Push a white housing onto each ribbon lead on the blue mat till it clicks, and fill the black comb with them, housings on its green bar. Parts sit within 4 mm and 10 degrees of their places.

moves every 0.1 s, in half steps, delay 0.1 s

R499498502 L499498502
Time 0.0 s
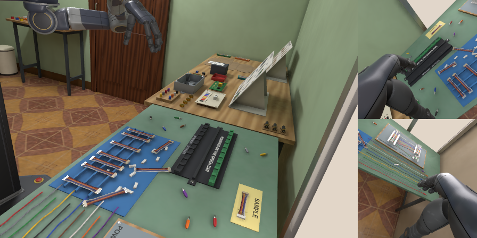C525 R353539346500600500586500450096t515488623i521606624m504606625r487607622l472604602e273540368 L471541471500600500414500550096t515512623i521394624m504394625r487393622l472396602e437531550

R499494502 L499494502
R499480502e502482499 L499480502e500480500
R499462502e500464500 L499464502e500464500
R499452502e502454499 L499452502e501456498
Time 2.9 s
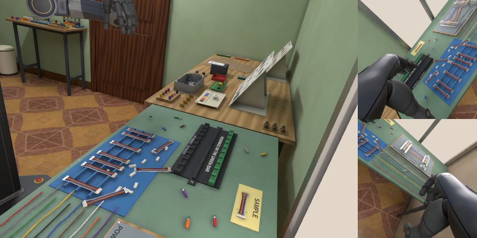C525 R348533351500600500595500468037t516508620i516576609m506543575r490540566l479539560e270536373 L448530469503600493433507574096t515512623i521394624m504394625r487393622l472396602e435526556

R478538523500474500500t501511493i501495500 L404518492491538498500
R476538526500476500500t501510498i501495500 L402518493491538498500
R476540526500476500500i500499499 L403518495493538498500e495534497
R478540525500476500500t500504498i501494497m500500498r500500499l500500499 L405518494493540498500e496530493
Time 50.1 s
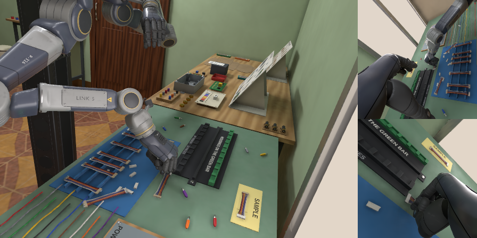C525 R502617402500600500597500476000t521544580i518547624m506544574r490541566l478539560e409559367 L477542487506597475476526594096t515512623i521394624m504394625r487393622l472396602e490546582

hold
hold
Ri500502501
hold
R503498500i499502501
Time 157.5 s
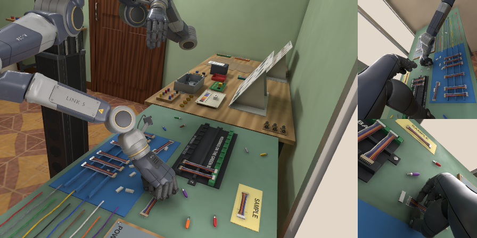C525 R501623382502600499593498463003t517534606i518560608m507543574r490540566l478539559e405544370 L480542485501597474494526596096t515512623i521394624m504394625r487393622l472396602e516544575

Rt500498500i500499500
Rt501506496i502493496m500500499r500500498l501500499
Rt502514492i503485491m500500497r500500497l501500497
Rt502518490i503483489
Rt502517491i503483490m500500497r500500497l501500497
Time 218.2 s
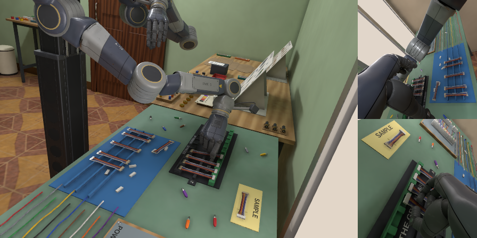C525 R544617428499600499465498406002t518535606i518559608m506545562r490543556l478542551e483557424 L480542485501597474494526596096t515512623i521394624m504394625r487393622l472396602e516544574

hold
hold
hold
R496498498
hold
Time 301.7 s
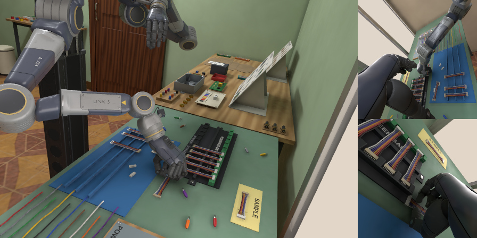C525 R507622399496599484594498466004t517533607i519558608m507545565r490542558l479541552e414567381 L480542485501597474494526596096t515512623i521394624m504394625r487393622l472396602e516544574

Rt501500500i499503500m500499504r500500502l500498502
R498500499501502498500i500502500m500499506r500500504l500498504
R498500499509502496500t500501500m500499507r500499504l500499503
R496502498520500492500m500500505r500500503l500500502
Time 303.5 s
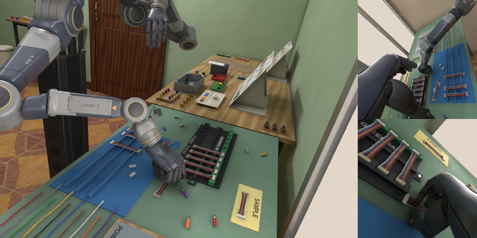C525 R507622398501600499594498465002t517534607i518559609m507543574r490540566l479540559e407566381 L480542485501597474494526596096t515512623i521394624m504394625r487393622l472396602e516544574

Rt502520487i504481487m500500497r500500497l501500497
Rt503521487m500500497r500500497
R499504502m500500497r500500497l501501498
Rm500500497r500500497l500500498
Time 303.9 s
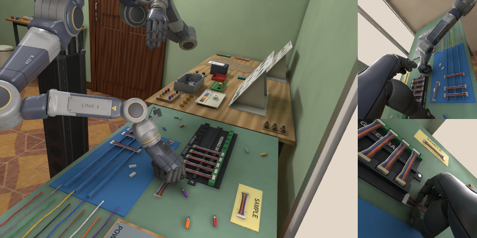C525 R507623398502600499594498465002t518534607i519558608m507544570r490540562l479540556e407566381 L480542485501597474494526596096t515512623i521394624m504394625r487393622l472396602e516544574

Rm500500497r500500497l500500498
hold
Rm500500497r500501497l500501498
hold
Rm500500497l500501498
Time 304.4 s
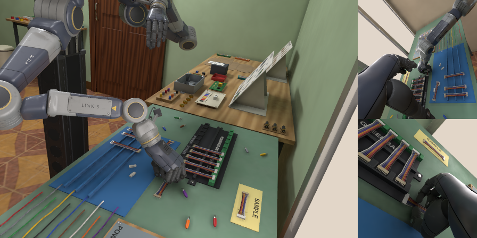C525 R507623398502600499594498465002t518534607i519558608m507544566r491541558l479541553e407566381 L480542485501597474494526596096t515512623i521394624m504394625r487393622l472396602e516544574

Rm500501498r499501499
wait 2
Rr500502499l500501499
R500504504
R501506507
R502506510
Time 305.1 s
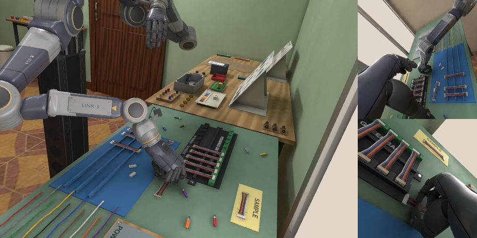C525 R507623398502600499593498465002t517534607i519558608m507545563r490543556l478542551e407566381 L479542485501597474494526596096t515512623i521394624m504394625r487393622l472396602e516544574

R502506513
R503504515
R504506518
R505506521503498499500
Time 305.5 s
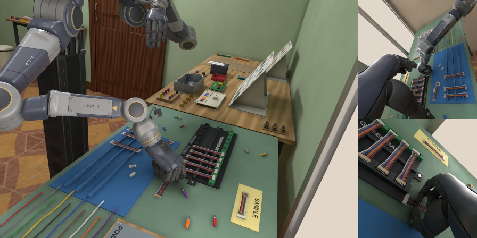C525 R507623398502600498593498464002t517534607i519558608m507545563r490543556l478542551e408567381 L479542484501597474495526597096t515512623i521394624m504394625r487393622l472396602e516544574

R506504523
R504504522
R505504525
R507504529
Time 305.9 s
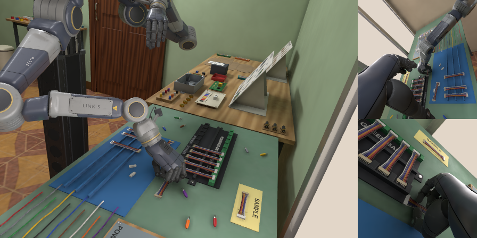C525 R507623399502600499593498464002t515535607i519559608m507545563r490543556l478542551e408567382 L479542484501597475495526597096t515512623i521394624m504394625r487393622l472396602e516545574

R509504530
R507506529
R508504532
R506504531
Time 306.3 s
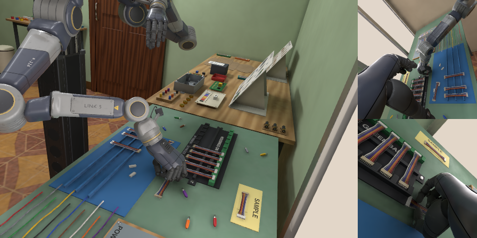C525 R508623400502600498593498464003t513534607i519559608m507545563r490543556l478542551e409568382 L479542484501597474495526597096t515512623i521394624m504394625r487393622l472396602e516545574

R507504533
hold
R507504533
R506504535
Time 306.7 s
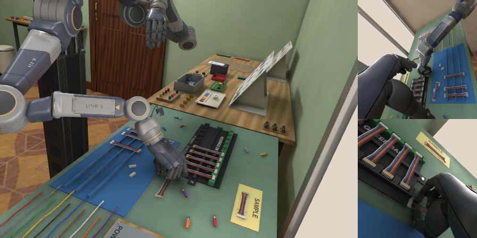C525 R508622400502600498593498464003t512534607i519559608m507545563r490543556l478542551e409568382 L479542484501597474494526597096t515512623i521394624m504394625r487393622l472396602e516545574

R508504536
R509504539
R508504540
R507504538
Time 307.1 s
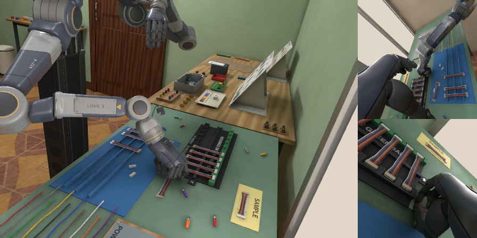C525 R509622402502600498593498463003t511534607i519559608m507545563r490543556l478542551e410569383 L479542484501597475495526597096t515512623i521394624m504394625r487393622l472396602e516545574

R509504539
hold
hold
hold
R507504533
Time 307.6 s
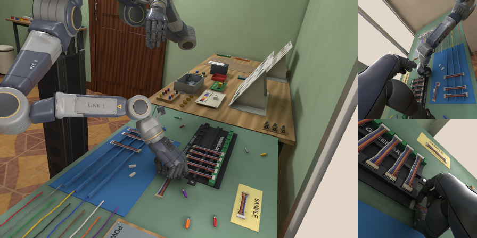C525 R509622402501600498593498463003t510534607i518559608m507545563r490543556l478542551e411570383 L479542484501597475495526597096t515512623i521394624m504394625r487393622l472396602e516545575

R505502530
R503500524
R501500519
R500498513
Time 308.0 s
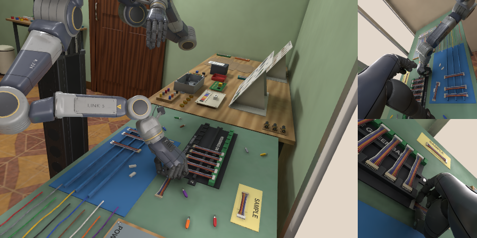C525 R509622402502600499593498463003t511533607i519559609m507545563r490543556l478542551e410569383 L479542484501597474494526597096t515512623i521394624m504394625r487393622l472396602e516545575

R499498511
R497500505
R496500500
R496500500
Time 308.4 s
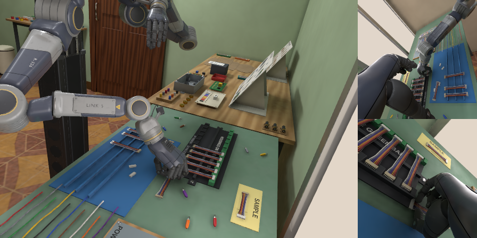C525 R508622401502600499593498465003t512533607i519559609m507545563r490543556l478542551e409568382 L480542485501597474494526596096t515512623i521394624m504394625r487393622l472396602e516544575

hold
hold
hold
Rt504512494i502489494
Rt500501500i500499500
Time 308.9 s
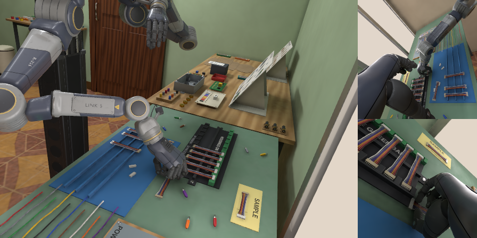C525 R508622401502600500594498465003t512533607i519559609m507545563r490543556l478542551e409568382 L480542485501597474494526596096t515512623i521394624m504394625r487393622l472396602e516544574

R498500499t500498500i499502500
Rt500496501i499503500
Ri499503500
Rt500498500
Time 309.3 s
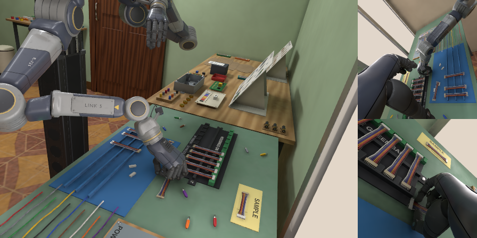C525 R508622401502600500594498465006t512531607i519561609m507545563r490543556l478542551e408568382 L480542485501597474494526596096t515512623i521394624m504394625r487393622l472396602e516544574

hold
R496498498t500499500
R496498495
R494498490t501501500i500501500m500499502r500499502l500499501
R496500491t503501500m500499506r500498504l500499503
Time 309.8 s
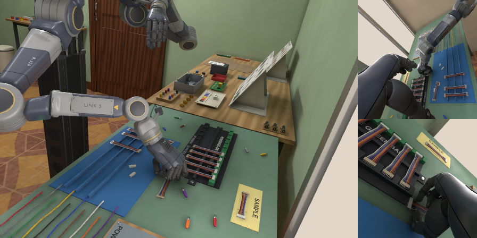C525 R508622400502600500594498465008t512530607i518562609m507545563r490543556l478542551e408568382 L480542485501597474494526596096t515512623i521394624m504394625r487393622l472396602e516544574

R497500496t504502499i500501499r500497505l501498506
Rt504501499m500500506r500499506l500499504
Rm500500505
Rr500501503l500500502
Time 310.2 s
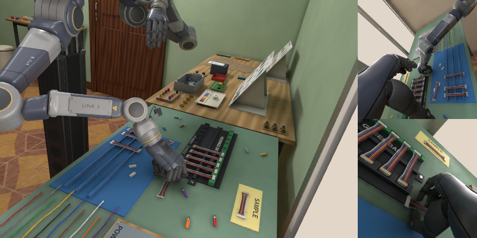C525 R507622399502600500594498465007t516531607i518563608m507543569r490540561l478540556e407567382 L480542485501597474494526596096t515512623i521394624m504394625r487393622l472396602e516544574

Rm499500503r500500502
Rr500500502
R497500501i499499500m500500501l500500501
Rr500499501l500500501
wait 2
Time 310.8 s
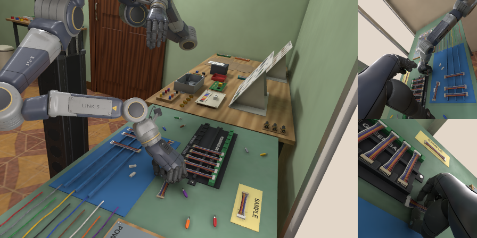C525 R507623399502600500594498465006t517532606i518562608m506543574r490540566l478540558e407567382 L480542485501597474494526596096t515512623i521394624m504394625r487393622l472396602e516544574

R500500500l501499501
R500502500
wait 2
Rt500501500
Rt501508497i501493497m500500499r500501499l500500499
Rt502516492i503486492m500500497r500500497l500500497
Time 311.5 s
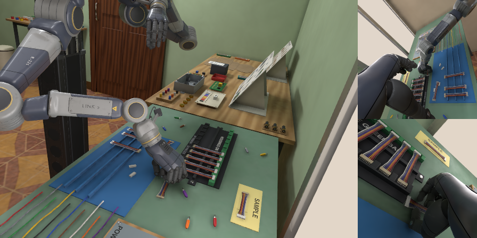C525 R507623399502600500594498465005t517532606i518562607m506543574r490540566l479539559e407567382 L480542485501597474494526596096t515512623i521394624m504394625r487393622l472396602e516544574

Rt503520489i504482489
Rm500500497r500500497l501501497
Rm500500497r500500497l501501498
R499498502m500500497r500500497l501501498
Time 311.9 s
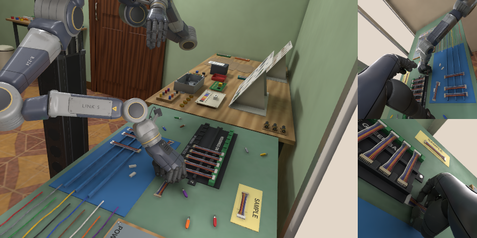C525 R507623399502600500594498465002t518535606i518560607m507543570r490540562l479540556e407567382 L480542485501597474494526596096t515512623i521394624m504394625r487393622l472396602e516544574

R497494501m500500497r500500497l500500498
R497488501t502517489i504483490m500500497r500500497l500500498
R498482499i503484491m500500497l500500498
R498484499t502516489i503486492m500500497r500501498l500501498
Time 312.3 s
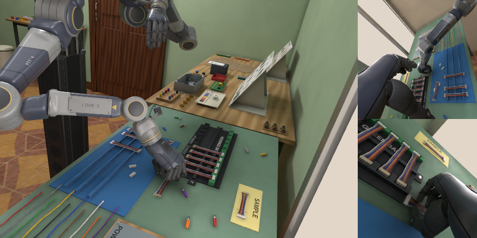C525 R507621399502600500594498465002t518535607i518559607m507543566r491540559l479540553e407567381 L480542485501597474494526596096t515512623i521394624m504394625r487393622l472396602e516544574

Rt502515490i503487493
Rt501514491i502488493m500501498
R499498502t501512492r499501499l500501499
Rt502511493i497489492m500501499
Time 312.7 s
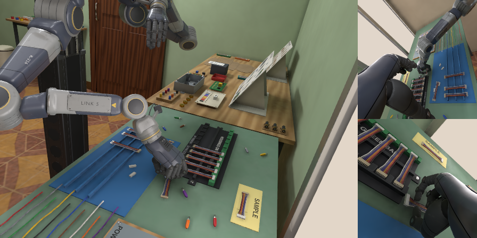C525 R507620398502600500594498465001t517536606i521560608m507544564r491541557l479541552e407566381 L480542485501597474494526596096t515512623i521394624m504394625r487393622l472396602e516544574

Rt502509494i501489493r499501499
Ri502490494r500502499
R497486501
R497466501t501509495
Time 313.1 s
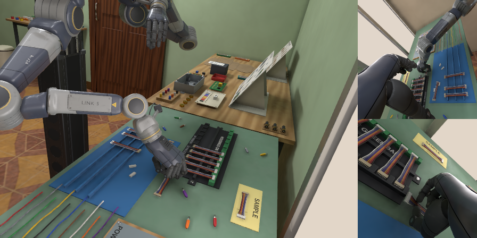C525 R507619399502600500594498465002t518536606i518559608m507545563r490542556l478542551e407566381 L480542485501597474494526596096t515512623i521394624m504394625r487393622l472396602e516544574

R500454500
R500450500e512476482
R499448502
R497450501
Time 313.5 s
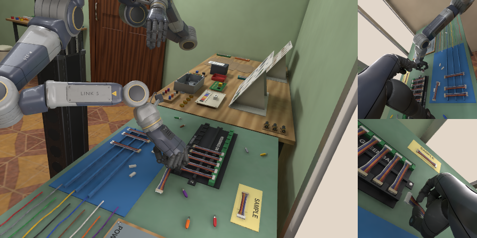C525 R507609399502600499594498465002t518536606i518559608m507545563r490543556l478542551e408563378 L480542485501597474494526596096t515512623i521394624m504394625r487393622l472396602e516544574

R497450501
R499450502
R499464502
R499484502
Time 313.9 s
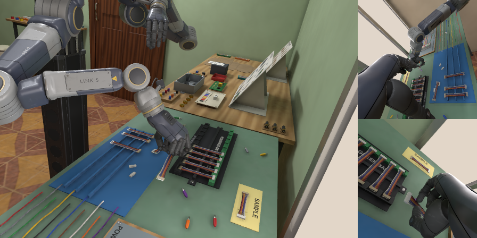C525 R507599399502600500594498465002t518536606i518559608m507545563r490543556l478542551e410558375 L480542485501597474494526596096t515512623i521394624m504394625r487393622l472396602e516544574

hold
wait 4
R500500500
hold
hold
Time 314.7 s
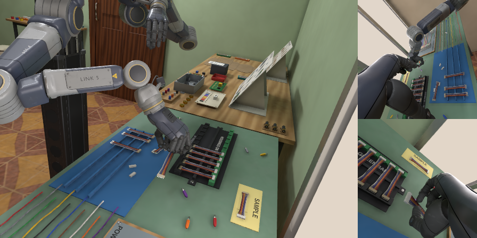C525 R507598399502600500594498465002t518536606i518559608m507545563r490543556l478542551e410558375 L480542485501597474494526596096t515512623i521394624m504394625r487393622l472396602e516544574

hold
B500500501
L496500500500502500500 B501499504
L492500498500504500500 B503498508
L490498497500506500500 B505498512
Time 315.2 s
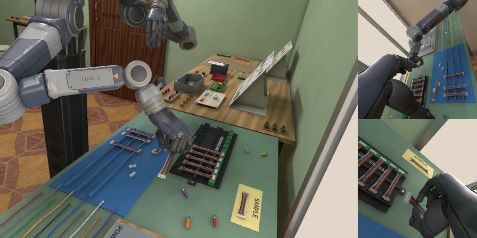C525 R508598399502600500594498466002t518536606i518559608m507545563r490543556l478542551e411558375 L479542485501597474495526596096t515512623i521394624m504394625r487393622l472396602e516544574

L489498496500506500500 B505497516
L486500497500506500500 B506497518
L483500497500508500500 B507497520
L484498495500508500500 B507496520
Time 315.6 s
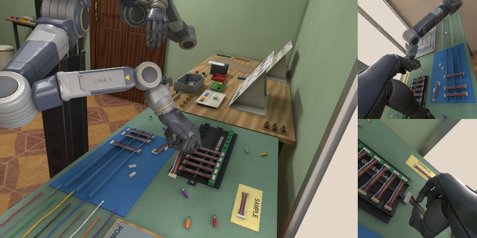C525 R515598402502600500596498470002t518536606i518559608m507545563r490543556l478542551e418558373 L479542485501597475494525597096t515512623i521394624m504394625r487393622l472396602e515544575

L486498496500508500500 B507496521
L484500495500508500500 B507496520
R497498501 L486500496498508499500 B506497518
L487500498498506499500 B505497515
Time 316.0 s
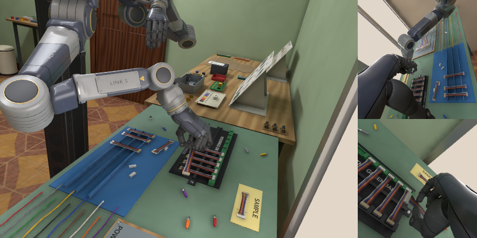C525 R524598406502600500597498477002t518536606i518559608m507545563r490543556l478542551e431558370 L480542484501597474495526596096t515512623i521394624m504394625r487393622l472396602e514543576

L488498499500504500500 B504498512
L493498500500504500500 B503499509
hold
L496500502
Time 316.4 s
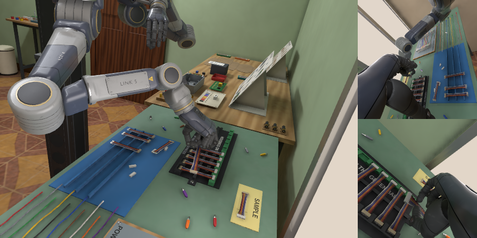C525 R527598408502600500598498480002t518536606i518559608m507545563r490543556l478542551e435558369 L480542485502597474495526596096t515512623i521394624m504394625r487393622l472396602e514543577

hold
hold
hold
hold
R506502512500514500500
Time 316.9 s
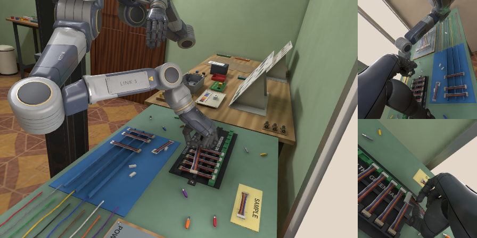C525 R527598408502600500598498480002t518536606i518559608m507545563r490543556l478542551e435558369 L479542485502597474495526596096t515512623i521394624m504394625r487393622l472396602e514543577

R512506527500532500500
R522510541500552500500
R530512550500566500500e614540555
R534514558500574500500e629534572
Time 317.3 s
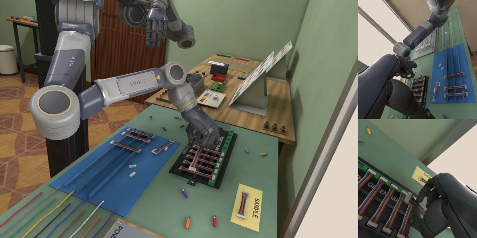C525 R531600414502600500588499452002t518536606i518559608m507545563r490543556l478542551e452566377 L479542485502597474495526596096t515512623i521394624m504394625r487393622l472396602e514543577

R536514559499578502500e630528587
R534516561499580502500e618518599
R533516562498578499500e610496597
R532516561500574500500e618438566
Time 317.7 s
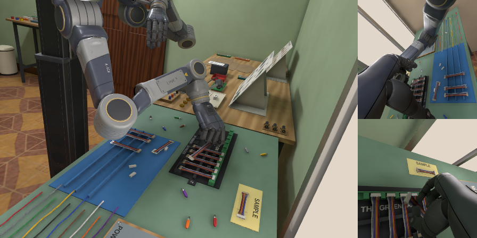C525 R538603425501600499552499415002t518536606i518559608m507545563r490543556l478542551e472570392 L480542485501597474495526596096t515512623i521394624m504394625r487393622l472396602e514543577

R531514556500570500500e619398552
R531510548498570499500t500508496i502490494e598406566
R530510550500572500500e572436587
R526508545501562498500e549460584
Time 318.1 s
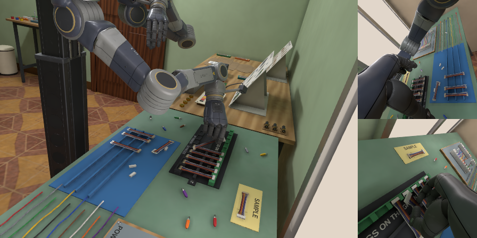C525 R545607437500600498500498400002t518535606i518559608m507545563r490543556l478542551e495554407 L480542485501597474495526596096t515512623i521394624m504394625r487393622l472396602e514543577

R519506534501546498500t500510495i502489494e528478569
R510512517501526498500
R502520504500510500500
R498528499
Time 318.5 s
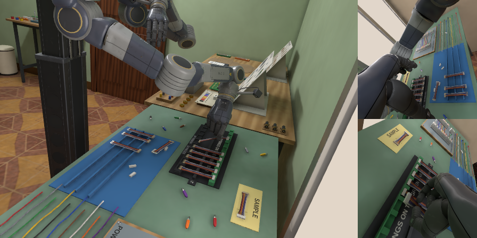C525 R550609445500600498465498406002t518535606i518559607m507545563r490543556l478542551e503548422 L480542485501597474495526596096t515512623i521394624m504394625r487393622l472396602e514543577

R497532498i502490495
R498530499t500509495i502491495
R498522499
R497512500
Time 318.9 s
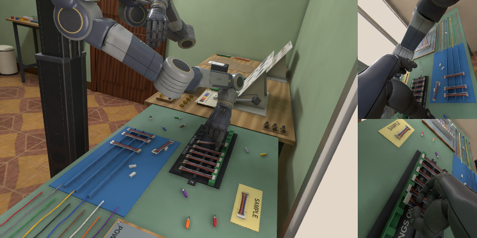C525 R550616445499600498464498407002t517535606i518559608m507545563r490543556l478542551e502552424 L480542485501597474495526596096t515512623i521394624m504394625r487393622l472396602e514543577

Rt500508496
Ri501492495
hold
hold
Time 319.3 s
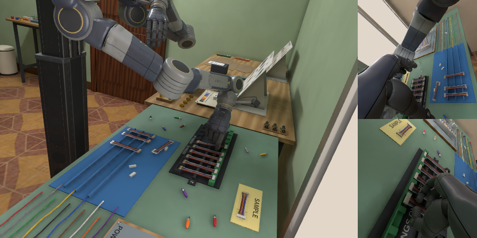C525 R550617445499600498465498407002t517535607i518559608m507545563r490543556l478542551e502552425 L480542485501597474495526596096t515512623i521394624m504394625r487393622l472396602e514543577

hold
R496502499501496498500
R494504501501494498500
R496508499500496500500
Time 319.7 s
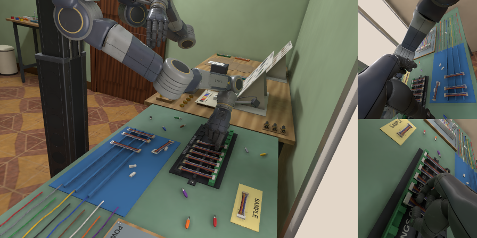C525 R550617445500600498466498406002t517535607i518559608m507545563r490543556l478542551e501552424 L480542485501597474495526596096t515512623i521394624m504394625r487393622l472396602e514543577

R498508499
hold
R497500500
hold
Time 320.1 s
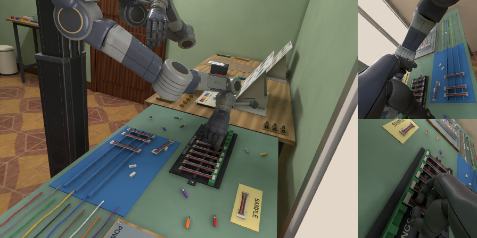C525 R550619445500600498467498406002t517535607i518559608m507545563r490543556l478542551e501553424 L480542485501597474495526596096t515512623i521394624m504394625r487393622l472396602e514543577

hold
Rt500507497i501493497
Rt500502499i500498499
Rt500499500i500501500
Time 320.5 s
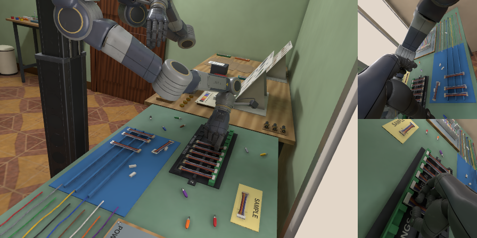C525 R550619445500600498467498406002t517535607i518559608m507545563r490543556l478542551e501553424 L480542485501597474495526596096t515512623i521394624m504394625r487393622l472396602e514543577

Rt500497500i500502500
Ri500503500
Rt500497500
Ri499502500m500499505r500499502l500499501
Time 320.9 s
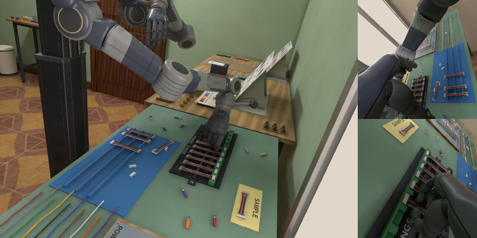C525 R550619445500600498467498406005t517533606i518560608m507545563r490543556l478542551e501553424 L480542485501597474495526596096t515512623i521394624m504394625r487393622l472396602e514543577

Rm500500506r500498506l501498505
R498498499i500501500m500500506r500499504l500498504
Rm500500506r500497504l501498506
R498494499m500499505r500498504l500499504
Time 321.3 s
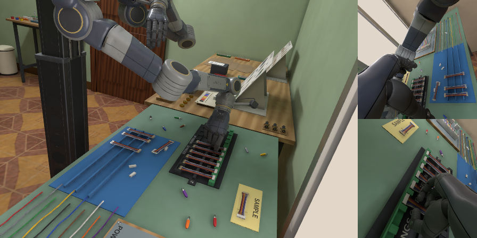C525 R550619445500600498467498406007t517532606i518563608m507544569r490541561l478540555e501553424 L480542485501597474495526596096t515512623i521394624m504394625r487393622l472396602e514543577

R498486499l501500504
R498478499l500500502
R498480499m500500501r500501502
R498482499500498500500
